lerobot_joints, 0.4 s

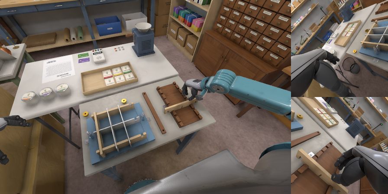R joints 3 67 -15 115 41 -52 35, 437 -385 107, 0 0 -100, 100 3 0, 21, tips 15 29 124, 24 64 125, 7 65 125. L joints 12 34 12 132 47 -98 0, 413 313 218, 1 0 -100, -94 34 -1, 96, tips 15 12 123, 21 -106 124, 4 -106 125. Torso joints 323. Base. Camera 133 -27 622, 58 -22 -79, -36 -93 0
{"right_j1.pos": 3.1, "right_j2.pos": 67.3, "right_j3.pos": -15.5, "right_j4.pos": 114.9, "right_j5.pos": 40.9, "right_j6.pos": -51.6, "right_j7.pos": 35.4, "right_grip.pos": 22, "right_thumb_x.pos": 15.1, "right_thumb_y.pos": 29.0, "right_thumb_z.pos": 123.9, "right_index_x.pos": 24.2, "right_index_y.pos": 64.5, "right_index_z.pos": 125.3, "right_middle_x.pos": 6.6, "right_middle_y.pos": 65.0, "right_middle_z.pos": 125.4, "left_j1.pos": 12.3, "left_j2.pos": 33.7, "left_j3.pos": 12.1, "left_j4.pos": 131.6, "left_j5.pos": 47.1, "left_j6.pos": -97.9, "left_j7.pos": -0.1, "left_grip.pos": 100, "left_thumb_x.pos": 15.2, "left_thumb_y.pos": 12.0, "left_thumb_z.pos": 123.1, "left_index_x.pos": 21.2, "left_index_y.pos": -105.6, "left_index_z.pos": 124.2, "left_middle_x.pos": 4.1, "left_middle_y.pos": -106.2, "left_middle_z.pos": 125.3, "t1.pos": 323.0, "forward.pos": 0.0, "left.pos": 0.0, "turn_left.pos": 0.0}

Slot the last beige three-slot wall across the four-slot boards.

{"right_j1.pos": 2.2, "right_j2.pos": 61.8, "right_j3.pos": -18.2, "right_j4.pos": 108.4, "right_j5.pos": 35.6, "right_j6.pos": -47.2, "right_j7.pos": 34.2, "right_grip.pos": 22, "right_thumb_x.pos": 15.1, "right_thumb_y.pos": 29.7, "right_thumb_z.pos": 123.9, "right_index_x.pos": 24.2, "right_index_y.pos": 64.5, "right_index_z.pos": 125.3, "right_middle_x.pos": 6.6, "right_middle_y.pos": 64.4, "right_middle_z.pos": 125.4, "left_j1.pos": 12.3, "left_j2.pos": 33.7, "left_j3.pos": 12.0, "left_j4.pos": 131.7, "left_j5.pos": 47.1, "left_j6.pos": -98.0, "left_j7.pos": -0.1, "left_grip.pos": 100, "left_thumb_x.pos": 15.2, "left_thumb_y.pos": 12.0, "left_thumb_z.pos": 123.1, "left_index_x.pos": 21.2, "left_index_y.pos": -105.6, "left_index_z.pos": 124.2, "left_middle_x.pos": 4.1, "left_middle_y.pos": -106.2, "left_middle_z.pos": 125.3, "t1.pos": 323.0, "forward.pos": -0.1, "left.pos": -0.1, "turn_left.pos": 0.0}
